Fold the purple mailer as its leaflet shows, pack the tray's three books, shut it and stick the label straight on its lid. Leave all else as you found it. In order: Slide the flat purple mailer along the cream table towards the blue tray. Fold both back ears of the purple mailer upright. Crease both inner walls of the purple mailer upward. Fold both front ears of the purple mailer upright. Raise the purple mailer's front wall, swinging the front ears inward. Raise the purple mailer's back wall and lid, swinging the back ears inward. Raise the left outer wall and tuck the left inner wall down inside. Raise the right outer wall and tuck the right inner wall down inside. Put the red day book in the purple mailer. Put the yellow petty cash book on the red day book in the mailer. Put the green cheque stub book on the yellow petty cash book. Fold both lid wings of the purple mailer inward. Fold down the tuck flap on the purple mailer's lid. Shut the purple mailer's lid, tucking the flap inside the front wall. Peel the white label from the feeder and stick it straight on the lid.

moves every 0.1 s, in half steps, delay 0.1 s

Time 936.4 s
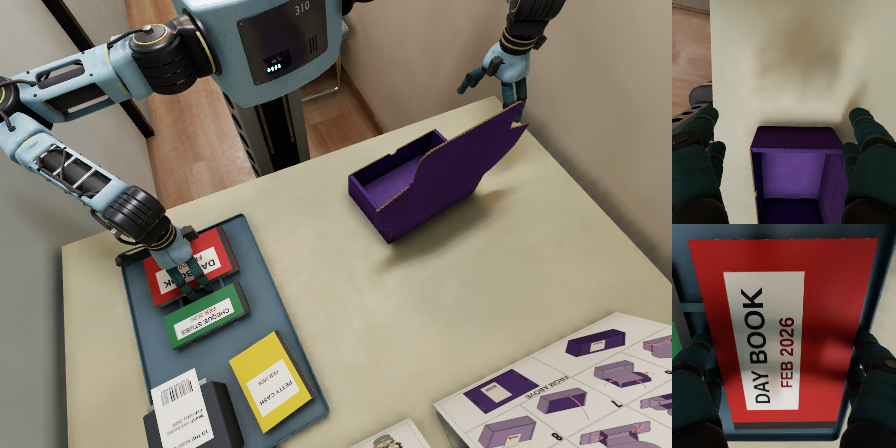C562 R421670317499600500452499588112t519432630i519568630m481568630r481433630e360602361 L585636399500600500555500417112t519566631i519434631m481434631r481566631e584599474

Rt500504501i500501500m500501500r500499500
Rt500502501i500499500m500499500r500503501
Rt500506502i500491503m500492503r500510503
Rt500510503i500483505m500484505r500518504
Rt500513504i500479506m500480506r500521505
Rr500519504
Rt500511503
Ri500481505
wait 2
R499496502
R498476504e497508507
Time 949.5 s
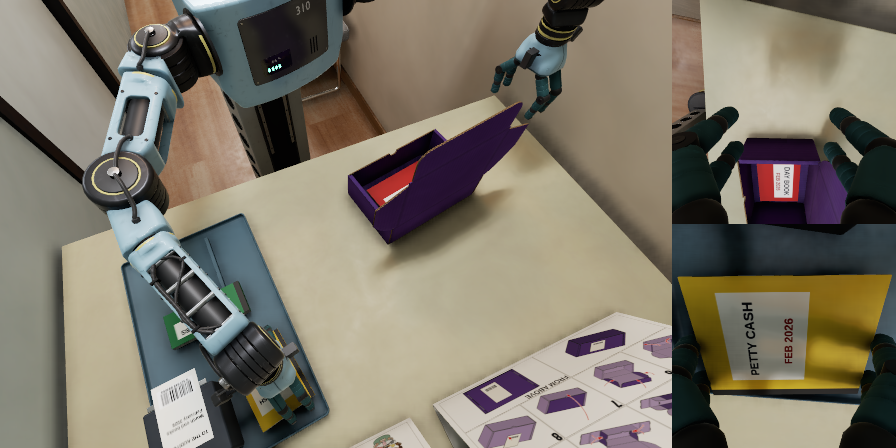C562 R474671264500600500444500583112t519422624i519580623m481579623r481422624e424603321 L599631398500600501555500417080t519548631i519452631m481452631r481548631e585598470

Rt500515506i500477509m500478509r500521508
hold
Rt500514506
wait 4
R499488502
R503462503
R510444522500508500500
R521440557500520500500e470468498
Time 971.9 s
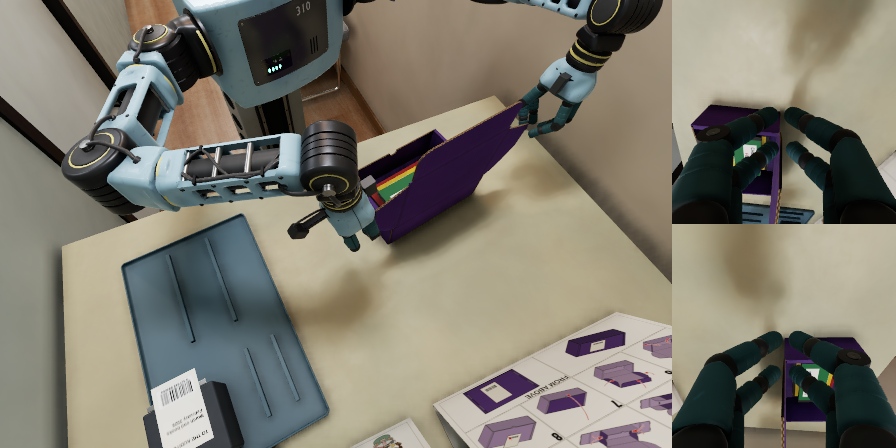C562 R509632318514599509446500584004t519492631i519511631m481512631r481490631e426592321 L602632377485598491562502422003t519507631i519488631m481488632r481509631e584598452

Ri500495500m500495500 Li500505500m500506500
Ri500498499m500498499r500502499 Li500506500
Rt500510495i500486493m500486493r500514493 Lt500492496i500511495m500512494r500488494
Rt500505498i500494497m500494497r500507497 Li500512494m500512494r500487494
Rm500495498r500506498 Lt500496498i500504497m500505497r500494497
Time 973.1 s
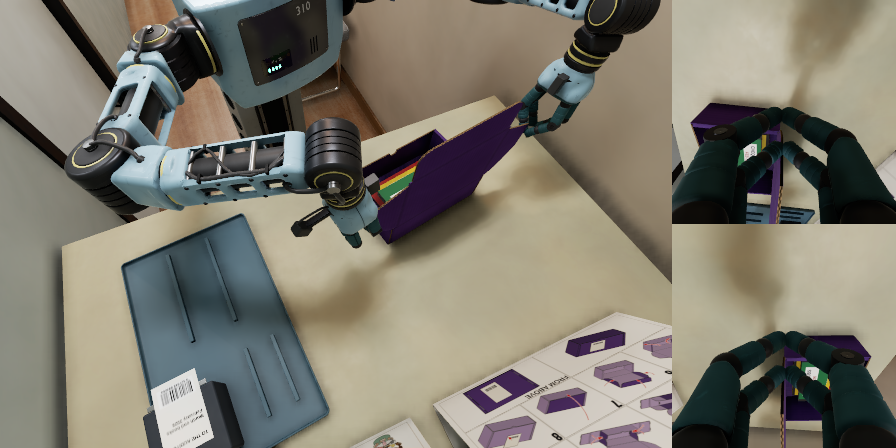C562 R511632319514599509446500584000t519495631i519508631m481508631r481495631e427592321 L600631376485598491562502422000t519504631i519492631m481493632r481505631e584598451

R495500533i500496498e496496500 L472500519
R487500536e489496500 L471500527i500504498m500505497r500495497
R485500539e489496500 L466500529t500496499m500504498
R487500546 L460500528m500502498r500497498
R490502553m500496498 L453502528
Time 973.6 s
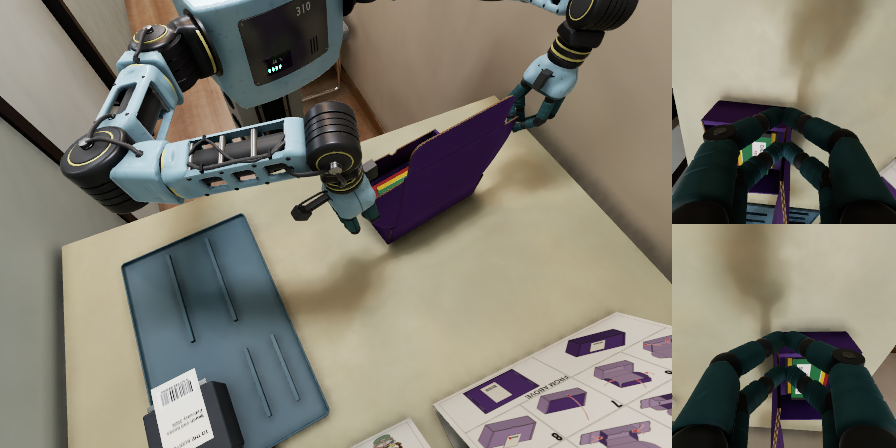C562 R510632326514599509447500585000t519495631i519508631m481508631r481495631e426591321 L595632381486599491562501422000t519505630i519492631m481494631r481505631e585599457

R494504559r500504498 L447504527m500501498r500497498
R504504561 L442504519m500501499r500498499
R517504562 L439502506i500504498m500500499r500499499
R527502558m500496498 L436500496t500497499m500499500r500501499
R534502554 L437500490m500498500e501494487
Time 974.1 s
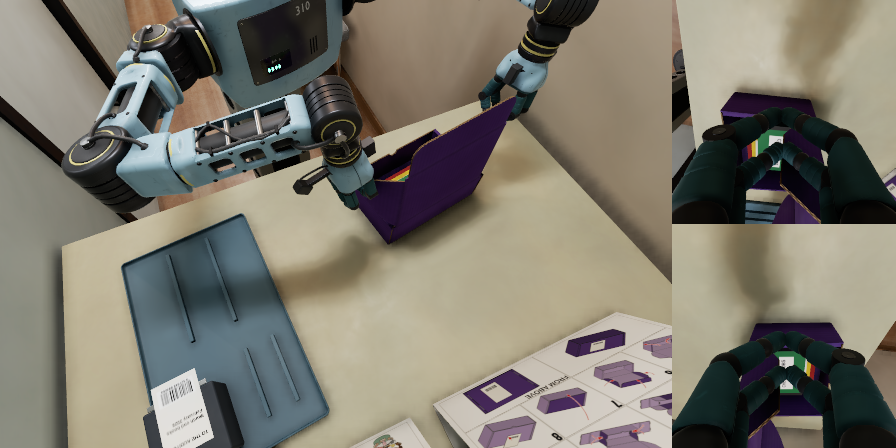C562 R510633338515599509447500585000t519495631i519508631m481508631r481496630e427591321 L583632385486599490562501422000t519504631i519491631m481494629r481504630e585601463

R528502540m500496498r500502499 L450502489t500499499r500501499
R518500525t500502499 L470500494r500501500
Li500504498
hold
R497500501i500497498m500497499
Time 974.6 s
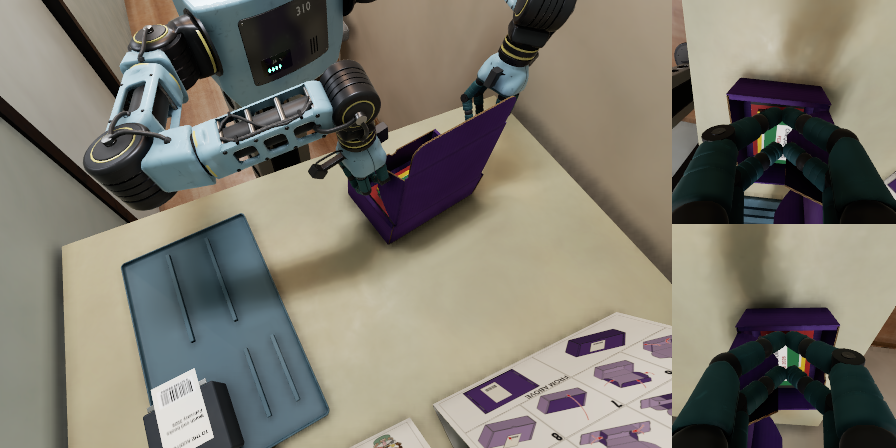C562 R515633345514599509446500584000t519495631i519508631m481508630r481495630e434591322 L575633383485598491562502422000t519505630i519492631m481492630r481507629e585600462

Lr500499499
R494500493t500499499i500499499m500499499r500500499 L507498503t500501500i500501499m500498500r500501500
R487498479t500488501i500509501m500509501r500489501 L523498503t500512501i500491501m500488502r500512502
R480498465t500477501i500520501m500520501r500476501e477498497 L537498505t500523501i500480501m500478502r500523502
R475498457t500475501i500523501m500523501r500474502e473496497 L546498505t500525500i500477501m500477501r500526502
R479494454500498500500t500483500i500517500m500517500r500476500 L549494502500502500500t500517500i500483500r500522500
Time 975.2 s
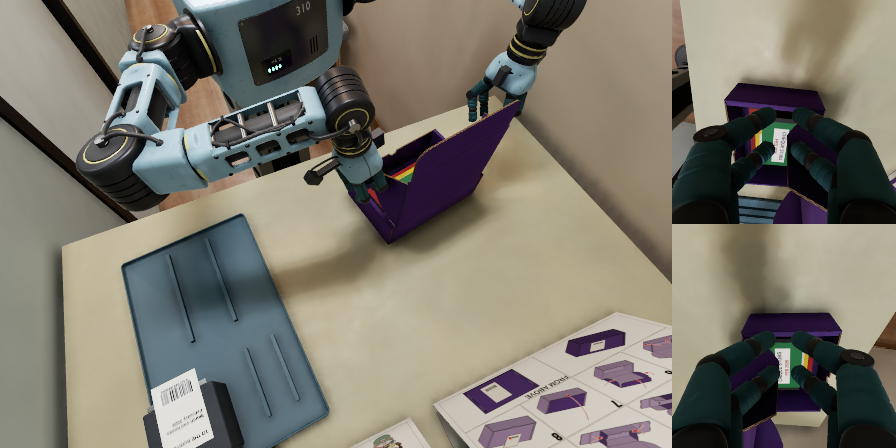C562 R513633341515598509446500584022t519480632i519519631m481519631r481483631e431591322 L580632384485598491562502422022t519520632i519481631m481479631r481519631e585600462

R486488452501496498500t500493499r500484498 L547488492498506499500m500492499r500514499
R496482453502494496500r500494499 L544482484497512501500t500502500m500498500r500504500
R504480451502492496500i500501500m500501500r500501500 L541480476496516500500i500499500r500498500
R510480452502492496500r500504501 L539480471495518502500t500499500m500501500r500496500
R512480453502490496500m500499500 L537480470495520502500i500501500
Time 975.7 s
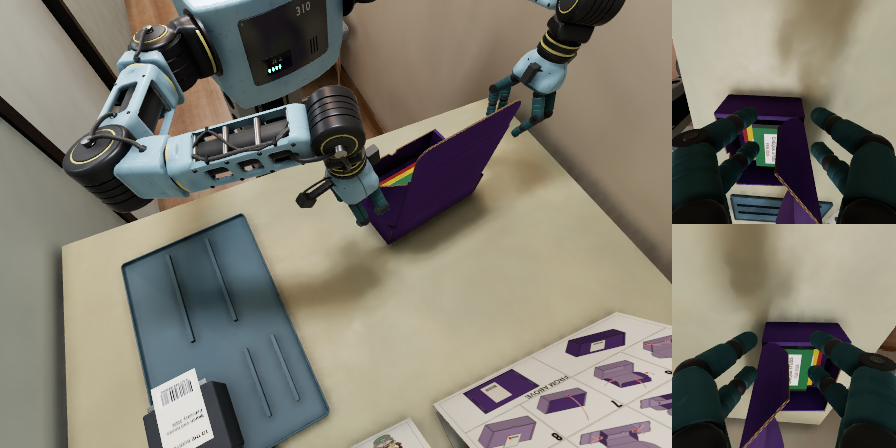C562 R512630330516598511443500582046t519469631i519531631m481531631r481466631e428591322 L591630381483598490556501417047t519531631i519469631m481468631r481534631e585599459

R515480461502492496500t500501500i500499500r500503500 L529478469497518503500r500498500
R523480473502494496500 L515478465496514500500m500501500r500498500
R528484490502494496500 L496482468498510499500
R531488509501494498500 L480488472498508499500m500501500
R528494525500492500500 L465494481498508499500m500501500r500499500
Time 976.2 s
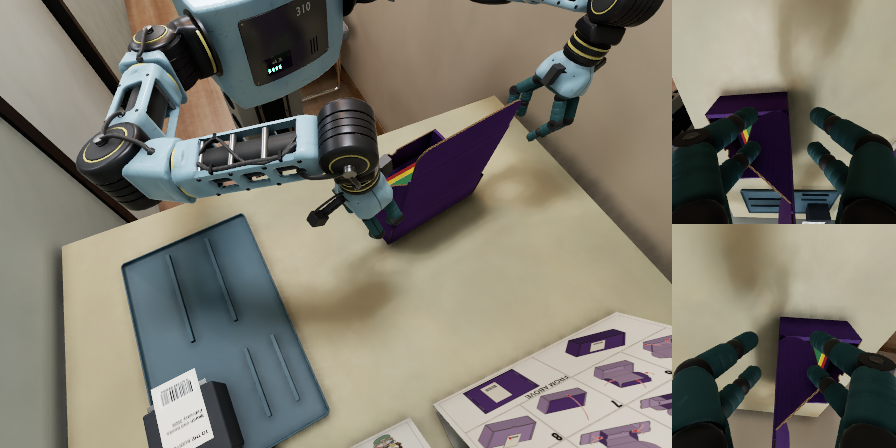C562 R517626323517597514438500579045t519470631i519531631m481531631r481470631e432590322 L595626373480597490546500411045t519531631i519469631m481469631r481531631e584597449

R524500536498490499500 L457500493498510499500
R519504541498488499500 L452504499500514500500
R519506541501486498500e524496506 L452506499500514500500
R519506537501486498500 L455506494500514500500
R522506529500486500500 L462506488500514500500
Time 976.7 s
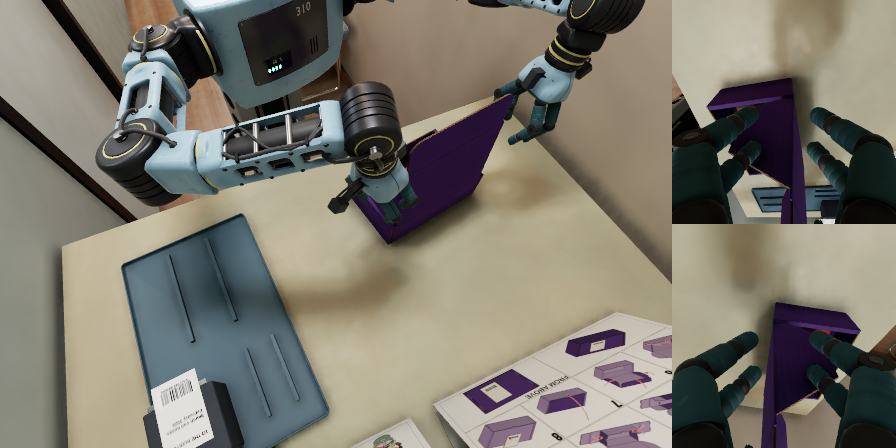C562 R522626331516597515432500573045t519470631i519531631m481530631r481470631e438590323 L586626371480598492538500407045t519531631i519469631m481470631r481531631e584598447

R519504521500490500500 L471504487
Rm500499500 L482502492500506500500
Lm500501500
hold
L497500501
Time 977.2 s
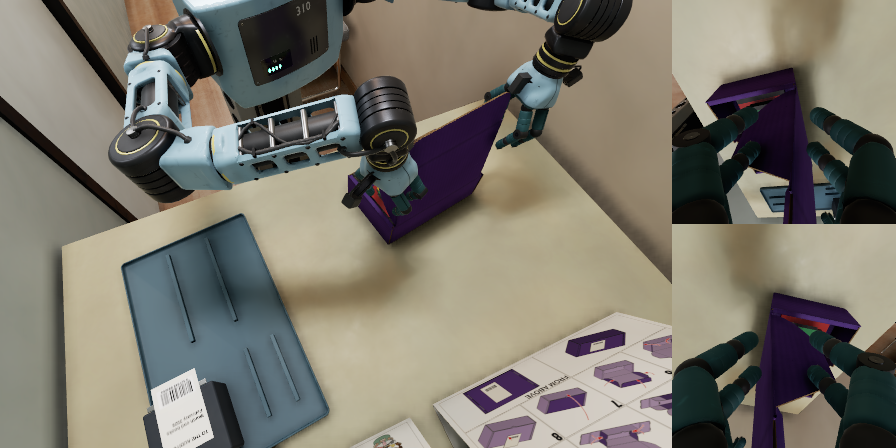C562 R525627334515597517427499569045t519470631i519531631m481531631r481470631e442589324 L581627370479598493532500405045t519531631i519469631m481469631r481531631e583598445

hold
Rm500498500 Lm500502501
R495502507 L495500507
R488504517 L488502517
R482508527 L482508527
R476514535 L474514535500498500500m500501500e508506538
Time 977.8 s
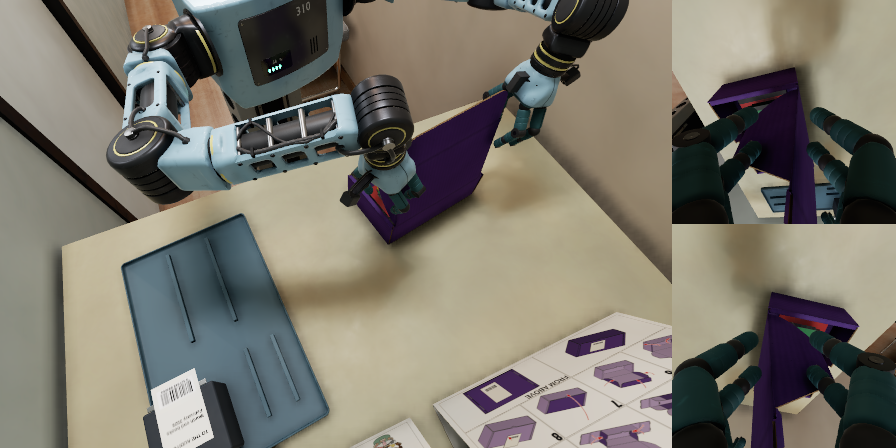C562 R525627336515597516427500569045t519470631i519531631m481530631r481470631e441590324 L581627371479598493532500405045t519531631i519469631m481471632r481531631e584599446

R474522541500500500500 L472522540
R471530542 L471528542
R471536542 L471534542
R472540540m500501500 L472540540m500498500
R475544537m500501500 L473544536m500498499
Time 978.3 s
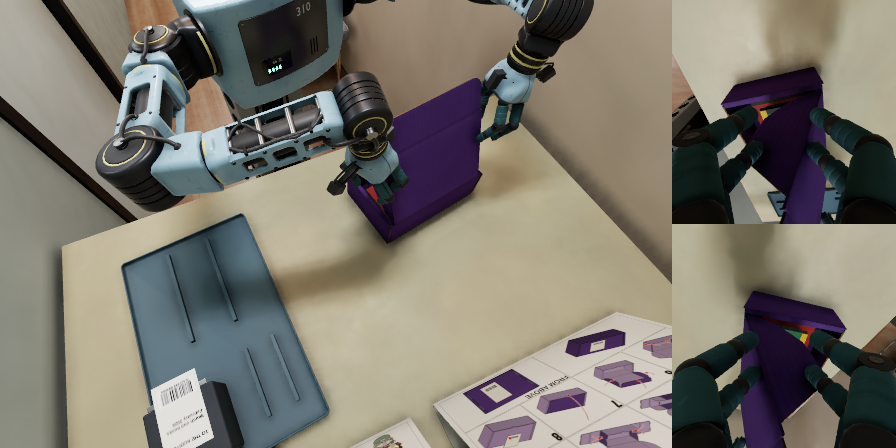C562 R519633344516597516428500569045t519470631i519531631m481529631r481469631e437592323 L575633380479598493533500405045t519531631i519469631m481472632r481531631e585601456

R477546534m500501500e486514496 L474546535m500498499r500499500
R478550530r500503500 L478548530r500498500
R482550527 L480548526
R485540520 L485540520m500502500
Rr500502501
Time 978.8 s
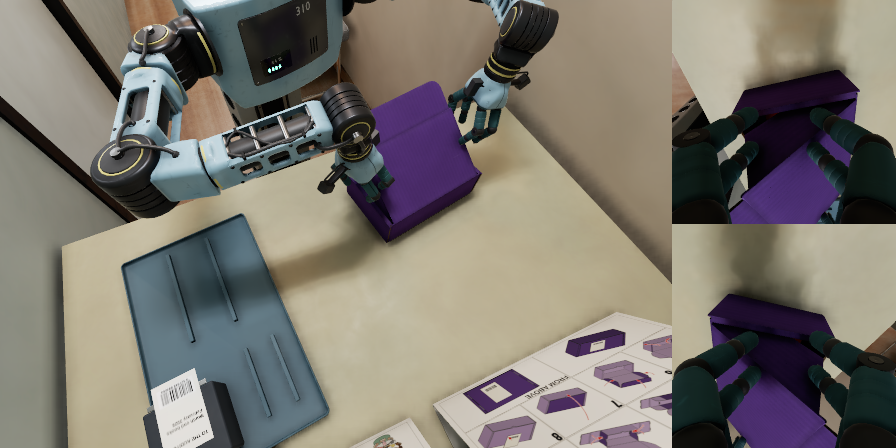C562 R515642351516597516427501569045t519470631i519531631m481532631r481470630e433596322 L571642386479598492532499405045t519531631i519469631m481467631r481530631e585604465

Rm500498499 Lm500504500r500499501
Rm500497499
L498502499m500505499
Rm500496499
R492498494t500505500i500494500m500495500r500505500 L509496504m500506499
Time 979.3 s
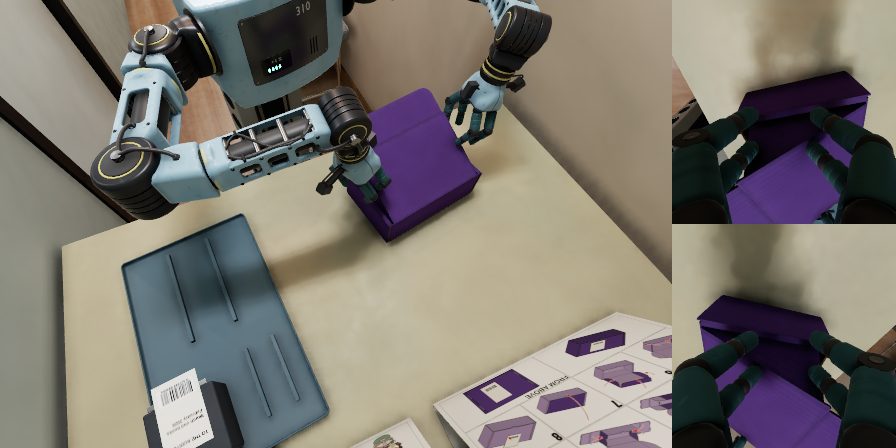C562 R514645352516597516427501569045t519470631i519531631m481532631r481470631e432597321 L570645388479597492532499405045t519531631i519469631m481467631r481530631e585605467

R480490481 L529486513m500506499
R466476472497502501500t500505500m500495500 L550480504503494499500m500506499
R457456473493506501500t500505500i500494500m500495500r500505500 L561478479504486495500m500501500
R457436488488510502500t500505500i500494500m500495500r500501500 L561484444506478492500m500498501r500501500e503490432
R466416507481516503500t500505500i500494500m500495500r500499500 L560492412507470488500e500488404
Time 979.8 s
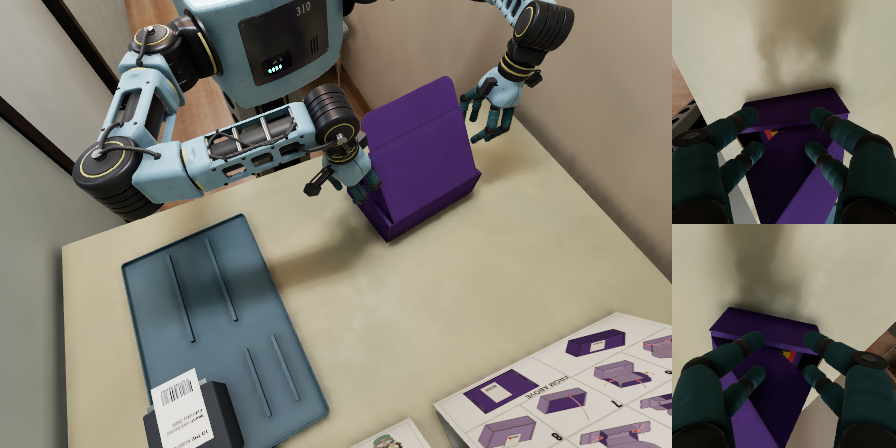C562 R508640348516598513429502570031t519476631i519524631m481526631r481475631e427596321 L579642386480598493537501407045t519530631i519469631m481473630r481529632e585605466

R473404521476520505500t500505500i500494500m500495500 L555496393508466486500
R478398530474524504500t500505500i500494500m500495500e522430514 L549500386506464485500m500499500
R482396538472524503500t500505500i500494500m500495500e529422519 L526502385506468485500
R489400545472522503500t500505500i500494500m500495500 L490510387504478485500
R506414557473518502500t500505500i500494500m500495500 L452514394504490486500
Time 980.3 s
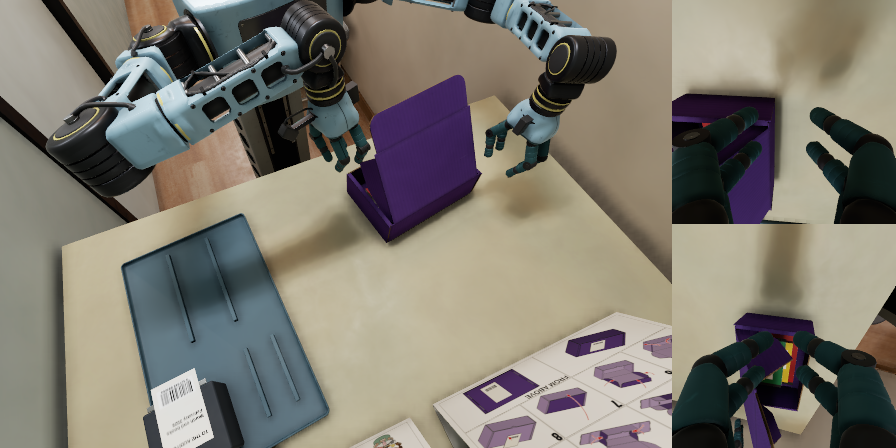C562 R504619352514599493441514579016t519484631i519515631m481519631r481473631e428583323 L589643363490599496558503419045t519530631i519469631m481470631r481530632e582602442

R527434568478514499500t500505500i500494500m500495500 L423518406503498488500
R547456579483510495500t500505500i500494500m500495500 L408520415502504490500
R560474583487504494500t500505500i500494500m500495500 L401522421501508492500
R567486583488500493500t500505500i500494500m500495500e586464554 L400524424501508494500
R567492581491500492500t500505500m500495500e581466561 L399526426501508494500
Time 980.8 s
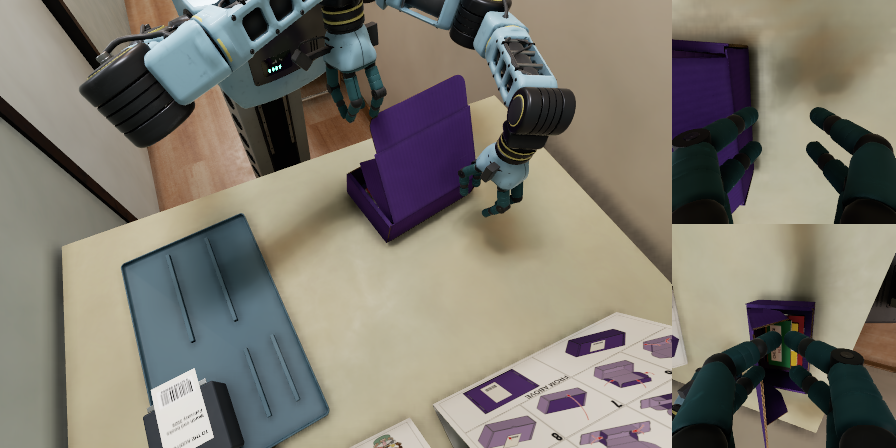C562 R512607368514596477448527581000t519491631i519507631m481512631r481473631e444569332 L572647343497600499558501418045t519530631i519469631m481470631r481530632e572602421

R562494574491500492500t500504500m500495500 L417534440501506494500
R549494563494500493500i500498499m500495500 L442546464500506496500
R532496542495498496500t500502499m500497500r500501500 L469544487
R517498522t500505498i500492496m500496498r500506499 L486530496
L494512499500500500500
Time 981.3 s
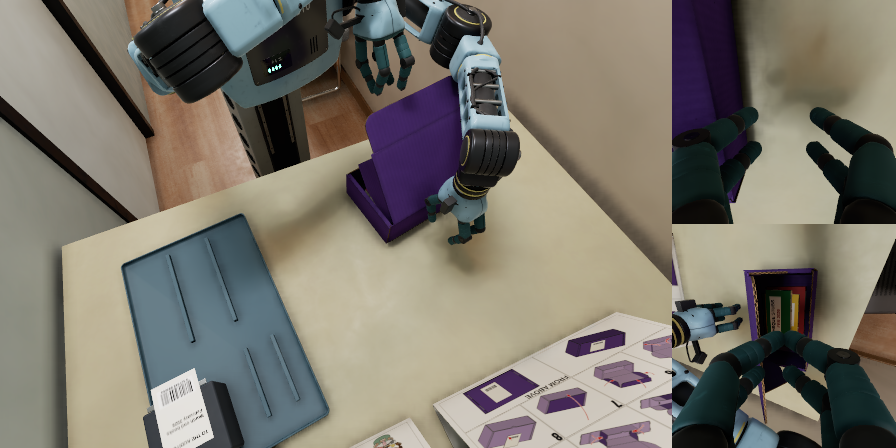C562 R524606381517594471449534579000t519494632i519507632m481506631r481473631e460563344 L559656333500600500554500416045t519530631i519469631m481470631r481530632e561605410

R500500500501500498500
hold
hold
R507504483506502502500r500501500 L493498510
R516508468510502507500t500504498i500493497 L487498516
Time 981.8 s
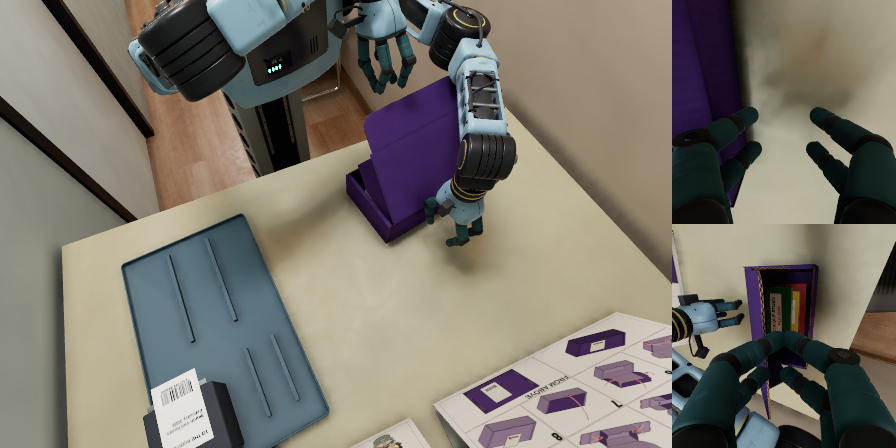C562 R525606381518594471449534579000t519494631i519506632m481504629r481479630e460563344 L558657333500600500554500416045t519530631i519469631m481470631r481530632e561605410

R519516465510502507500 L482498521500502500500e516496513
R514522473i500494497 L482500521e514500513
R505524489498500499500t500503498 L487498516e509498508
R497524501495500496500 L492498509
R493524510491500492500i500493497
